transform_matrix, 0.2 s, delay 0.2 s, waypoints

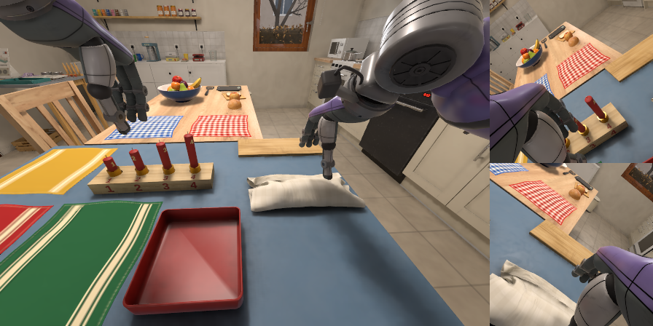R 531 -167 142, 0 -1 -100, 100 2 0, 96, tips 15 -12 123, 21 106 124, 4 106 125, -12 107 121. L 497 159 242, 0 0 -100, -100 -1 0, 30, tips 15 -24 124, 21 -69 125, 4 -70 125, -13 -70 122. Base. Camera 237 -4 334, 82 -4 -57, -5 -100 0
right matrix: -0.016 1.000 0.003 0.531 1.000 0.016 -0.006 -0.167 -0.006 0.003 -1.000 0.142; gripper: 0.096; thumb: 0.015 -0.012 0.123; index: 0.021 0.106 0.124; middle: 0.004 0.106 0.125; ring: -0.012 0.107 0.121
left matrix: 0.012 -1.000 -0.002 0.497 -1.000 -0.012 0.001 0.159 -0.001 0.002 -1.000 0.242; gripper: 0.030; thumb: 0.015 -0.024 0.124; index: 0.021 -0.069 0.125; middle: 0.004 -0.070 0.125; ring: -0.013 -0.070 0.122
base: 0.000 0.000 0.000

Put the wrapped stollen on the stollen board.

right matrix: -0.015 1.000 0.014 0.530 1.000 0.015 -0.004 -0.168 -0.004 0.014 -1.000 0.143; middle: 0.004 0.107 0.125
left matrix: 0.012 -1.000 0.000 0.495 -1.000 -0.012 0.001 0.157 -0.001 0.000 -1.000 0.243; gripper: 0.031; index: 0.021 -0.070 0.126
base: 0.022 0.005 0.002
